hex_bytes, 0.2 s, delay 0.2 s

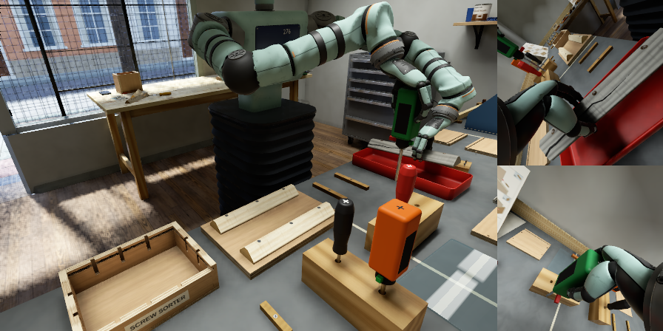R 331 179 603, 11 99 5, 41 0 -91, 37, tips 8 16 104, 19 63 105, 4 67 105. L 503 370 801, 0 100 0, 82 0 58, 42, tips 13 -11 104, 18 -65 105, 3 -66 105. Base. Camera 1251, -2 43 90, 100 5 0

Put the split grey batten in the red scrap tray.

8218CE81C8017FD811B9B80080080080080080080080080080A7F891380980E7E5AA3800800800800800800800800800800800800
